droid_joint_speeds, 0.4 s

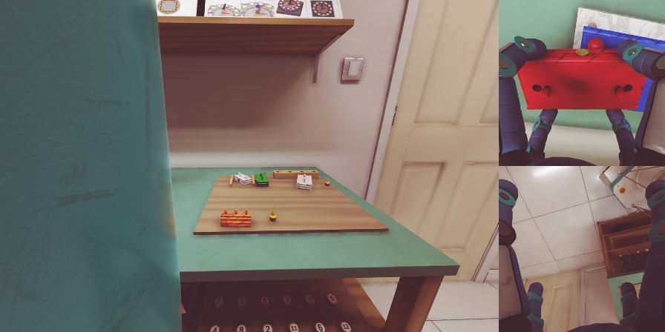R joints 20 146 6 100 -30 102 106, 273 -389 1247, 0 0 -100, 0 100 0, 126, tips 0 -73 123, 72 0 123, 0 72 123, -72 0 123. L joints 83 146 -105 94 110 -78 -16, 79 721 962, 1 -2 -100, -91 -41 0, 80, tips 0 48 123, 48 0 123, 0 -46 123, -46 0 123. Torso joints 397. Base. Head 60 16. Camera 124 81 1036, 49 83 -27, 86 -51 0

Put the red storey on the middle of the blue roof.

[0.00, 0.00, 0.00, 0.00, 0.00, 0.00, 0.00, 0.00, 0.000, 0.000, 0.000, 0.000, 0.000, 0.000, 0.000, 0.000, 0.000, 0.000, 0.000, 0.000, -0.23, -0.02, -0.27, -0.47, 0.32, 0.22, -1.00, 0.48, 0.000, 0.000, 0.000, 0.000, 0.000, 0.000, 0.003, 0.000, 0.000, 0.000, 0.000, 0.000, 0.000, 0.000, 0.000, 0.000, 0.00, 0.00]
